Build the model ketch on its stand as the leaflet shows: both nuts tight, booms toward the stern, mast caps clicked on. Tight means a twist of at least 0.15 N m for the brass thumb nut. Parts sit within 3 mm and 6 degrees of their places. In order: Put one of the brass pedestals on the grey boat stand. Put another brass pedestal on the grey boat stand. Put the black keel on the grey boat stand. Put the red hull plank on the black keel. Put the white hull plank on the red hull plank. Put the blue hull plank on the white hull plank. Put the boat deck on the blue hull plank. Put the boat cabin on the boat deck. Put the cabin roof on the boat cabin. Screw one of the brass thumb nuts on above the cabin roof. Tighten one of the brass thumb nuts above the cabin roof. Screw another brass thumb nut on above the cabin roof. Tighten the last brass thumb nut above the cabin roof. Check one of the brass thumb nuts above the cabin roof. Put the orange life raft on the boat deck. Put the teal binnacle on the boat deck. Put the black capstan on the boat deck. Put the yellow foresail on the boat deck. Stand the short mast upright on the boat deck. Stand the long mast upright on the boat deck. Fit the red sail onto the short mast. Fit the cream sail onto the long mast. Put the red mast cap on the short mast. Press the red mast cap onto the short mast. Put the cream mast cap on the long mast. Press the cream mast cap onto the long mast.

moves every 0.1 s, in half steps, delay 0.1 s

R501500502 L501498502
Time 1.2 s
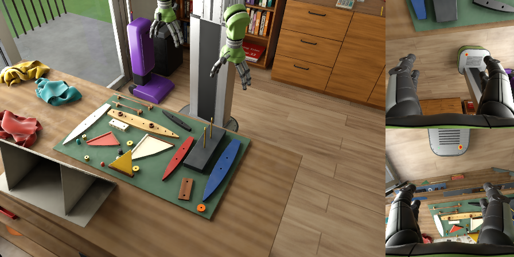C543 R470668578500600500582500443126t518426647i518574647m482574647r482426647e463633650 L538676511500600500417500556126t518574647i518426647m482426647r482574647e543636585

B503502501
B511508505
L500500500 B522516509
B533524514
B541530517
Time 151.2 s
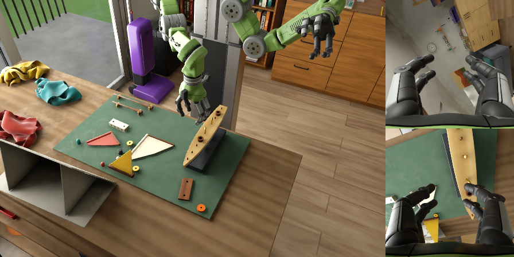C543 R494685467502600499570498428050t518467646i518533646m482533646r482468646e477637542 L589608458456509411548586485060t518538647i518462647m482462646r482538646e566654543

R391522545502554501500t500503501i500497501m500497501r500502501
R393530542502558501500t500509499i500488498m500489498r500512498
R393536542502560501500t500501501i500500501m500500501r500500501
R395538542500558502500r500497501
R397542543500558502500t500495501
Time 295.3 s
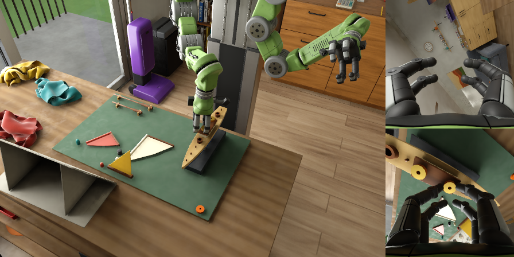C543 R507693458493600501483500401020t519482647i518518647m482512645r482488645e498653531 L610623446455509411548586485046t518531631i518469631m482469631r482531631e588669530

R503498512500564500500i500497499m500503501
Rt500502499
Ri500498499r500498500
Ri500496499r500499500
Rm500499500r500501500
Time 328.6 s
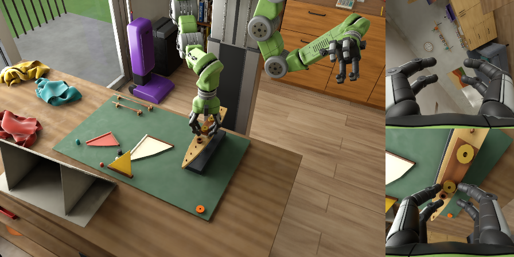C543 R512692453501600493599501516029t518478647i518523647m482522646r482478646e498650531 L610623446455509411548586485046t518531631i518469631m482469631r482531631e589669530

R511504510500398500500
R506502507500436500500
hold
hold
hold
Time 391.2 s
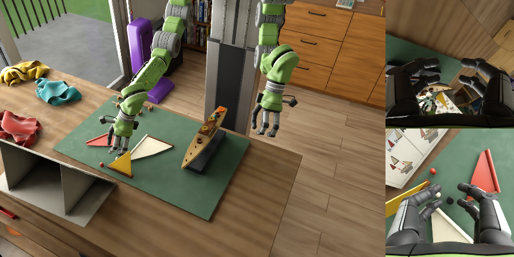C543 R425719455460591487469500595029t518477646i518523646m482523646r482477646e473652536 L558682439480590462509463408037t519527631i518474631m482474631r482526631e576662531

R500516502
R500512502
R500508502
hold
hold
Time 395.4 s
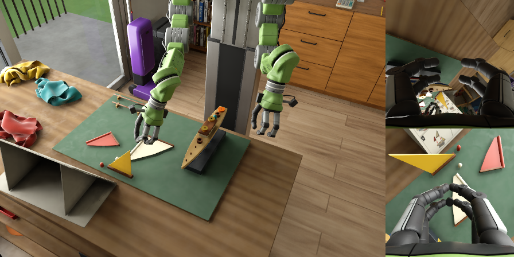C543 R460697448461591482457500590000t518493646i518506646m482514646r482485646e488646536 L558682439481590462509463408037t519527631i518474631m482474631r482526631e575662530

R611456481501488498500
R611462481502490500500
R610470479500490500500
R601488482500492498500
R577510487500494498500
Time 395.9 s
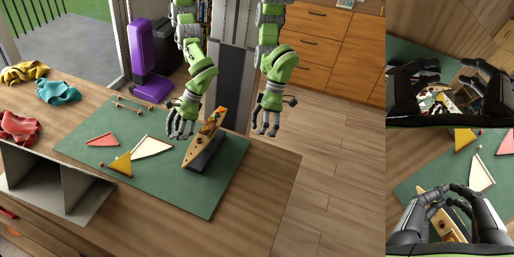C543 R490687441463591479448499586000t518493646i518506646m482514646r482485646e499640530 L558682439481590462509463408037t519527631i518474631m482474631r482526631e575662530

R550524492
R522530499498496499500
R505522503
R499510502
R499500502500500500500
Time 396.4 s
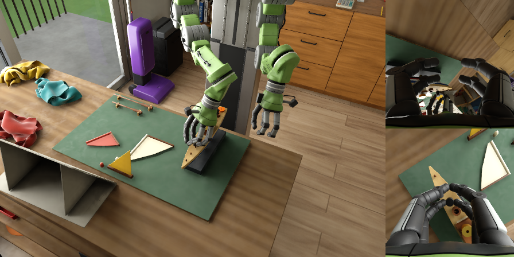C543 R500693440464591477446500584000t518493646i518506646m482514646r482485646e502641529 L558682439480590462509463408037t519527631i518474631m482474631r482526631e575662531

hold
hold
hold
hold
hold
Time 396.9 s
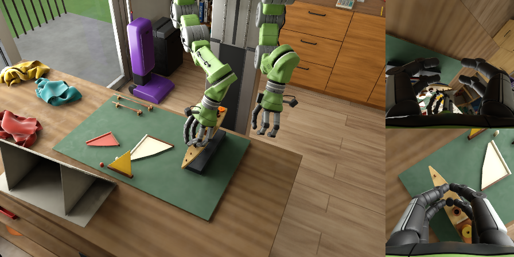C543 R500693440464591477446500584000t518493646i518506646m482514646r482485646e502641528 L558682439480590462509463408037t519527631i518474631m482474631r482526631e575662530

hold
hold
R499500502
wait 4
R499498504
hold
R499498502
hold
hold
hold
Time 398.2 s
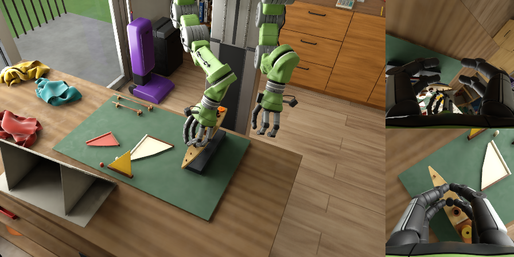C543 R500694440464591477446500584000t518493646i518506646m482514646r482485646e502641529 L558682439480590462509463408037t519527631i518474631m482474631r482526631e575662530

R501498504502500500500
R501502504
R500506502
R500508502i500497499
R499508502
R499508502
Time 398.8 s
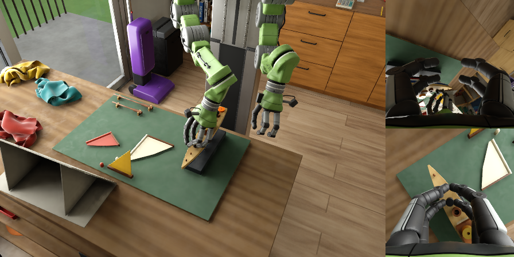C543 R500695440464591478446499584000t518493646i518506646m482514646r482485646e502642528 L558682439480590462509463408037t519527631i518474631m482474631r482526631e575662530

R499508502i500496498
hold
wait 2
Rt500502499i500497499
Rt500497499i500502499m500499499r500501499
Rt500490500i500510500m500503500r500497500
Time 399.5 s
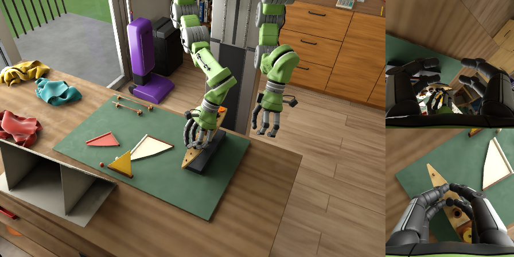C543 R500696439464591478446499584000t518493646i518506646m482515646r482485646e502642528 L558682439480590462509463408037t519527631i518474631m482474631r482526631e575662530

Rt500486501i500515501m500506501r500494501
Rt500488501m500506501r500494501
Rt500494500
Ri500503500m500502500
hold
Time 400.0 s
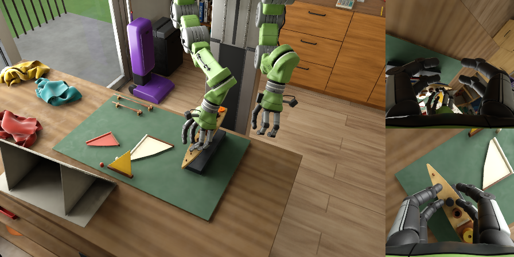C543 R500697440464591478446499584027t518478646i518521647m482521647r482479647e502642528 L558682439480590462509463408037t519527631i518474631m482474631r482526631e575662530

Rt500501500i500500499
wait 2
R499478504
R493458504500502498500
R467450498497510495500
R436450493493522489500
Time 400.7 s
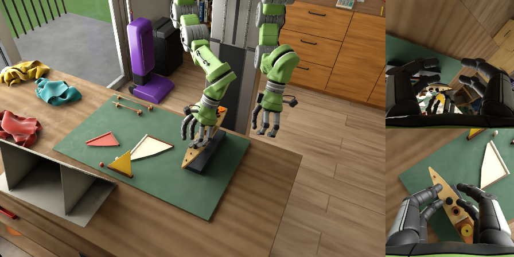C543 R497690439465591478449501586026t518479646i518521646m482521647r482479647e501640528 L559682439480590462509463408037t519527631i518474631m482474631r482526631e575662530

R409454489490532484500
R392458487487542479500e447480486
R383464485488548474500
R381468486488552474500
R381478486489552474500
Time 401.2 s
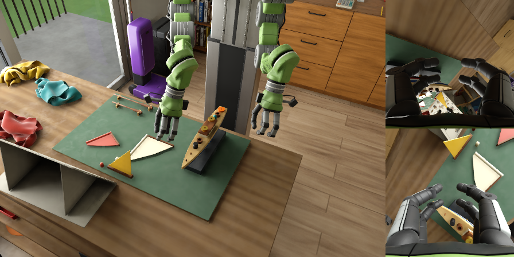C543 R469679435476595480488518598026t518479646i518521646m482521647r482479647e486635524 L558682439480590462509463408037t519527631i518474631m482474631r482526631e576662531

R381488486490552476500
R384508487492550477500
R396528488493546479500
R422546492494538483500
R452558497495528487500
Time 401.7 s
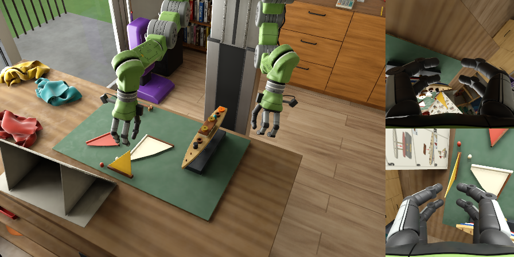C543 R441684431489598482535521591026t518479646i518521646m482521647r482479647e469631517 L558682439480590462509463408037t519527631i518474631m482474631r482526631e576662531

R478552501496518493500
R494536501497510497500
R502518501
R502504501
hold
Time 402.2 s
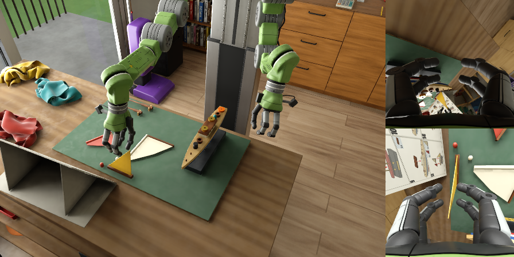C543 R438693431491598481545521587026t518479646i518521646m482521647r482479647e467634516 L558682439480590462509463408037t519527631i518474631m482474631r482526631e576662531

hold
R502518500507500496500t500504500i500496501m500496500r500504500
R503538497513500495500
R502548500509500496500t500501500i500499500m500498500r500502500
R502554501t500505498i500492497m500491497r500509497
R501552504t500501500i500499500m500499500r500501500
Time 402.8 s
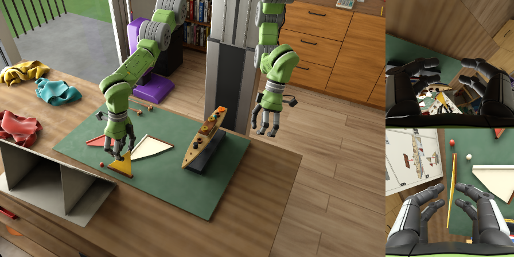C543 R438701430494599488545513588020t518482646i518518647m482518647r482482647e465630511 L558682439480590462509463408037t519527631i518474631m482474631r482526631e576662531

R501544504
R501532504t500498501
R501522504
hold
R499502504
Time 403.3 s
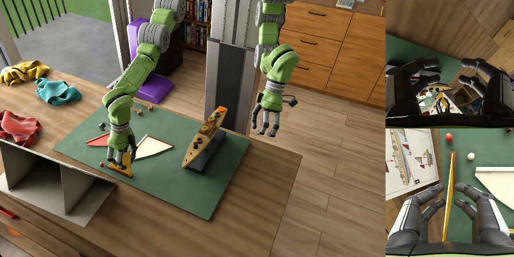C543 R438711430494599488545514588018t518483646i518517647m482517647r482483647e465631510 L558682439480590462509463408037t519527631i518474631m482474631r482526631e576662531

hold
hold
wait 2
R503498503
hold
hold
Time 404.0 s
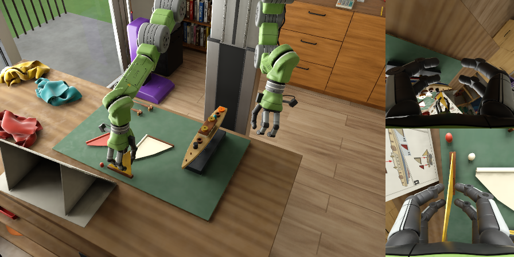C543 R438712430494599488545514588018t518483646i518517647m482517647r482483647e465631510 L558682439480590462509463408037t519527631i518474631m482474631r482526631e576662531

hold
Rt500505500i500495500m500495500r500505500
hold
Rt500505500i500494500m500495500r500505500
Rt500505500i500494500m500494500r500505500
Rt500505500i500494500m500495500r500505500
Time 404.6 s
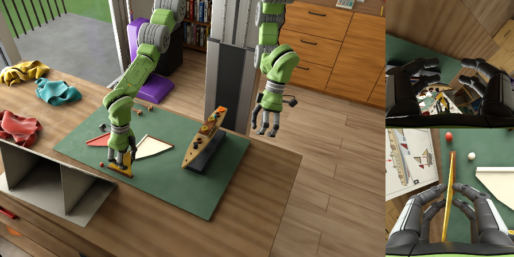C543 R438712430494599488545514588005t518489646i518511647m482511647r482489647e465631510 L558682439480590462509463408037t519527631i518474631m482474631r482526631e576662531

Rt500505500i500494500m500494500r500505500
Rt500505500i500495500m500495500r500505500
Rt500502499i500495498m500495498r500504498
Rt500506496i500490494m500491494r500509495
Rt500508495i500486492m500487493r500513493
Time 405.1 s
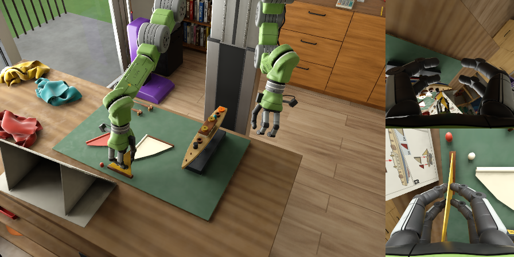C543 R438712430494599488545514588000t518493646i518506647m482507646r482493646e465631510 L558682439480590462509463408037t519527631i518474631m482474631r482526631e576662531

hold
Ri500488494
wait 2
R501476506
R505456505500496500500
R530442503502478501500
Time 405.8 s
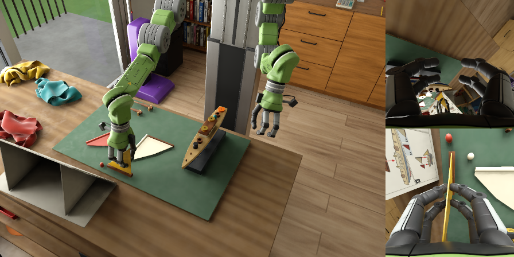C543 R439707430494599488544514589000t518493646i518506646m482506646r482493646e466632511 L558682439480590462509463408037t519527631i518474631m482474631r482526631e576662531

R554438503507458504500
R575438504509440504500
R587440503509428504500e538470497 Le500502498
R589446503511424503500
R585452504511424503500
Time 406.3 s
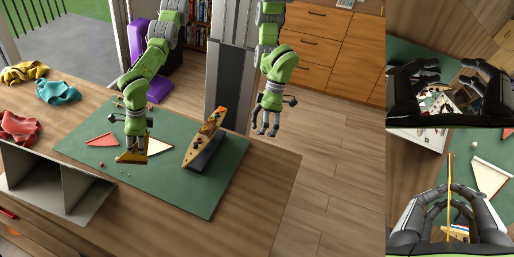C543 R458691430496600492490508599000t518493646i518506646m482506646r482493646e475627512 L558682439480590462509463408037t519527631i518474631m482474631r482526631e576662531

R583458504511422502500e536480487
R585456504508422500500e536476489 Le499506496
R587458503508424500500e538478487
R590462505508428498500e537478485
R585474504508440498500e536480487
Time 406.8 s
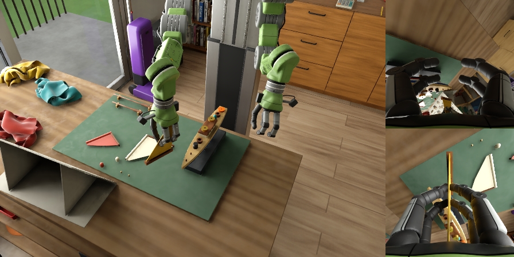C543 R482681431498600498427500568000t518493646i518506646m482506646r482493646e486622510 L558682439481590462509463408037t519527631i518474631m482474631r482526631e575663530

R573486503504452499500e532490488
R548504505503468497500e521502495
R524516505501482498500 Le500496498
R507510502500492498500
hold
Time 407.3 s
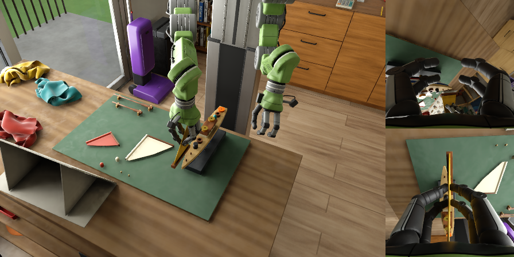C543 R494681431500600500411500546000t518493646i518506646m482506646r482493646e491621509 L558682439480590462509463408037t519527631i518474631m482474631r482526631e575663530

R497500505500500500500
R499498504
hold
hold
hold
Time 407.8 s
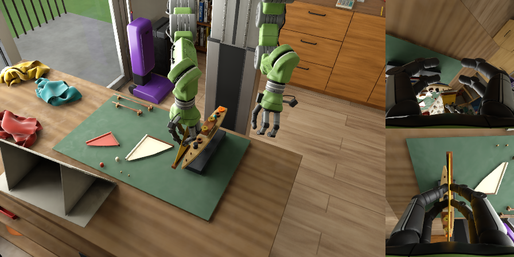C543 R494682431500600500411500546000t518493646i518506646m482506646r482493646e491621509 L558682439480590462509463408037t519527631i518474631m482474631r482526631e575663530

hold
hold
hold
R499498502
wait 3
R510502498497500497500
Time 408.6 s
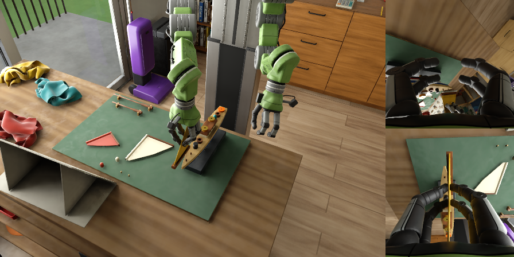C543 R494682431500600500411500546000t518493646i518506646m482506646r482493646e491621508 L558682439480590462509463408037t519527631i518474631m482474631r482526631e575663530

R519506493494502493500
R513504495
hold
Rt500508496m500489495r500511495
hold
hold
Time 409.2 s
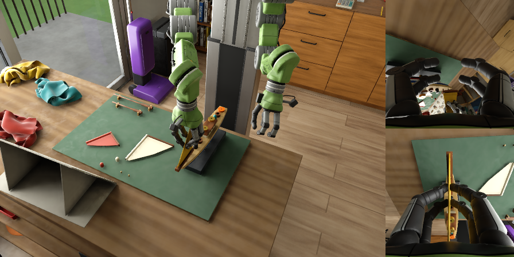C543 R496683429503600498411503546000t518493646i518506646m482506646r482493646e491622508 L558682439480590462509463408037t519527631i518474631m482474631r482526631e575663530

hold
hold
R501498504
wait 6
R499498504
R501498506502498500500
R501502506
R501506504
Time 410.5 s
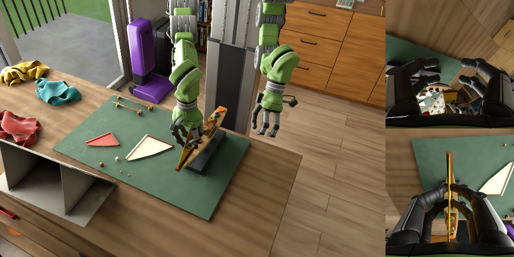C543 R497683430503600499411503546000t518493646i518506646m482506646r482493646e491622508 L558682439480590462509463408037t519527631i518474631m482474631r482526631e575663530

R499508504
R499506504
R499508504
R499508502
R499504502
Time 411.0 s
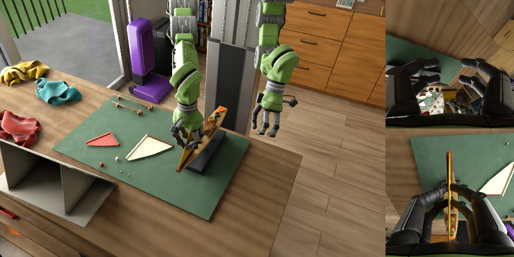C543 R497685430503600499411503546000t518493646i518506646m482506646r482493646e492623508 L558682439480590462509463408037t519527631i518474631m482474631r482526631e575663530

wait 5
Rt500504498i500494497m500494497r500505497
Rt500501500i500499500m500499500r500501500
Rt500499500i500501500m500501500r500499500
Rt500498500i500501500m500502500r500499500
Rt500498500i500502500m500502500r500498500
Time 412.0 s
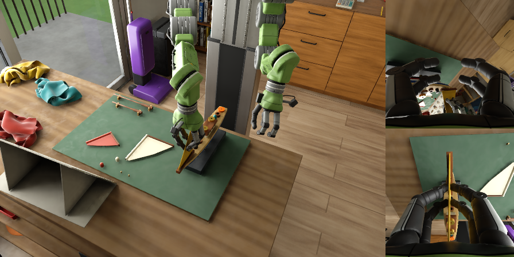C543 R497686430503600499411503546000t518492646i518508647m482508647r482492646e491623508 L558682439480590462509463408037t519527631i518474631m482474631r482526631e575663530

Rt500497500i500503500m500503500r500497500
Rt500493500i500508500m500507500r500493500
Rm500507500r500493500
hold
R499498504
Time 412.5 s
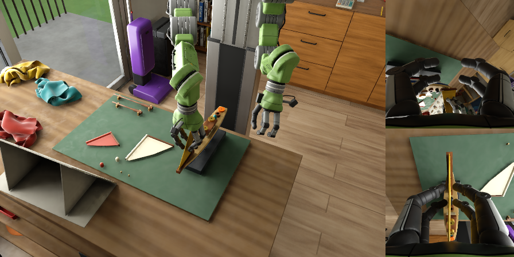C543 R497686430503600499411503546015t518484646i518515647m482515646r482485646e492623508 L558682439480590462509463408037t519527631i518474631m482474631r482526631e575663530

hold
Rt500499500
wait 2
Rt500497502i500503501m500503501r500497502
Rt500484505i500517504m500517504r500483504
Rt500464505i500537504m500537504r500463504
Rt500455500i500547500m500548500r500452500
Rt500462496i500540496m500541496r500460496
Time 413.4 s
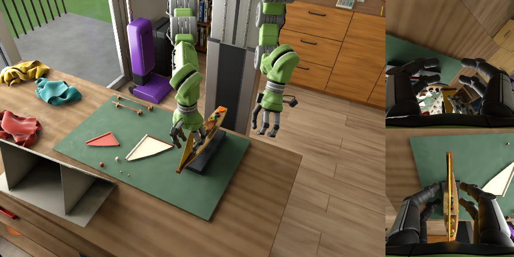C543 R497686430503600499411503546070t518456652i518542652m482542652r482458652e492623508 L558682439480590462509463408037t519527631i518474631m482474631r482526631e575663530

Rt500478495i500524495
Rt500489497
hold
hold
R487492499498504500500t500512500i500495500m500495500r500505500
